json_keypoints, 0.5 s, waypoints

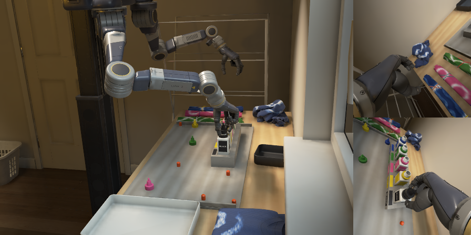R 493 -205 149, -1 -1 -100, 48 88 -1, 37, tips 15 20 125, 23 73 126, 6 73 126, -10 40 66, -21 39 59. L 463 458 228, 0 0 -100, -97 26 0, 60, tips 15 -9 124, 24 -84 125, 7 -84 125, -10 -40 66, -22 -39 60. Base. Camera 653 -1601 674, -22 92 -32, 97 22 -5
{"right": {"points": [493.8, -204.5, 268.9, 479.2, -230.7, 149.2, 506.9, -180.3, 148.6], "thumb": [14.9, 20.3, 124.6], "index": [23.2, 72.8, 126.0], "middle": [5.8, 72.9, 125.7], "ring": [-9.7, 40.0, 65.8], "little": [-21.4, 39.3, 59.4]}, "left": {"points": [463.0, 458.6, 347.7, 424.6, 468.7, 227.7, 501.6, 448.0, 227.8], "thumb": [15.0, -9.3, 124.5], "index": [23.8, -84.1, 125.4], "middle": [6.6, -84.1, 125.3], "ring": [-9.9, -40.0, 66.0], "little": [-21.6, -39.4, 60.0]}, "base": [0.0, 0.0, 0.000]}

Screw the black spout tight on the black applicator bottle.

{"right": {"points": [494.2, -202.2, 269.3, 508.0, -227.5, 149.3, 479.4, -177.8, 149.2], "thumb": [15.0, 19.8, 124.6], "index": [23.1, 72.7, 126.0], "ring": [-9.7, 39.8, 65.9], "little": [-20.6, 39.1, 58.1]}, "left": {"points": [463.0, 459.0, 347.3, 424.7, 469.2, 227.2, 502.1, 448.9, 227.4], "thumb": [15.1, -9.1, 124.4], "index": [23.8, -84.3, 125.4], "middle": [5.8, -84.1, 125.3], "ring": [-9.8, -40.1, 65.9], "little": [-20.6, -39.5, 60.1]}, "base": [0.1, 0.1, 0.000]}
